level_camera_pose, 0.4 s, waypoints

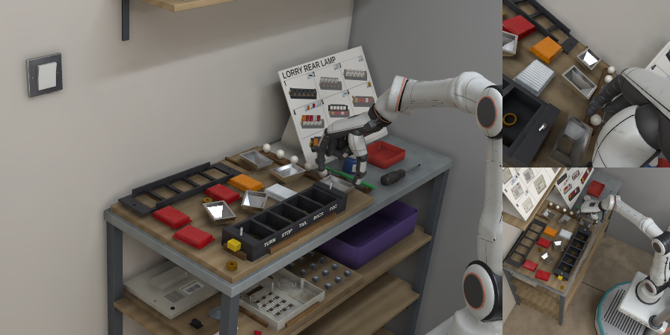R 300 885 1785, -1 100 0, -76 -1 65, 61, tips 21 10 176, 21 123 178, 9 62 105, -14 57 94, -31 56 85. Camera 969, 3 45 89, 100 -7 0
R575721696499600500424499565061t500500500i500500500m500500500r500500500l500500500

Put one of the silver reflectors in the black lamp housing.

R575727696499600501424499565061r500501500l501501500
